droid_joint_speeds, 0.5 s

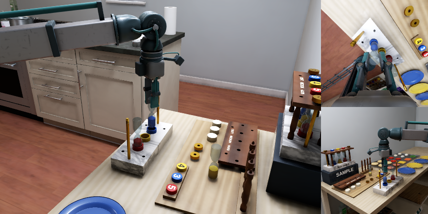R joints -40 96 129 129 0 -96 -14, 600 457 148, 0 0 -100, 81 -59 0, 25. Torso joints 692. Base. Camera 936 -220 488, -37 82 -43, 91 42 1

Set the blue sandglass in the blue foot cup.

[0.00, -0.01, -0.001, 0.000, 0.00, 0.01, 0.00, 0.78, 0.000, 0.000, 0.000, 0.000]
